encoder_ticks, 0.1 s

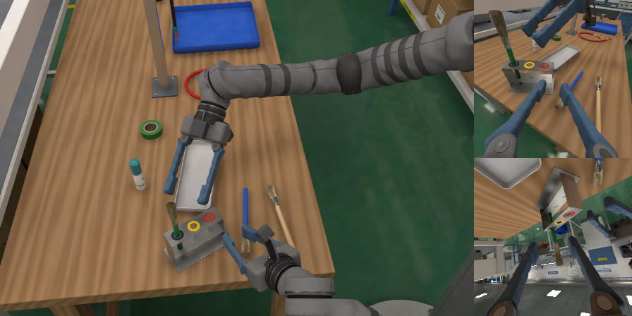R joints 34 37 -22 83 108 -78 -25, 661 -224 149, 42 72 -56, -84 54 5, 65. L joints 23 6 -36 90 -142 58 -59, 565 -136 82, 36 -83 -43, -93 -36 -9, 31. Camera 633 394 922, -9 -67 -74, -99 16 -2
2437,2473,1802,2991,3272,1165,1764,65,2313,2116,1637,3075,431,2709,1382,31

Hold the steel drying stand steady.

2438,2440,1811,2956,3287,1168,1673,65,2288,2092,1666,3054,465,2676,1393,31
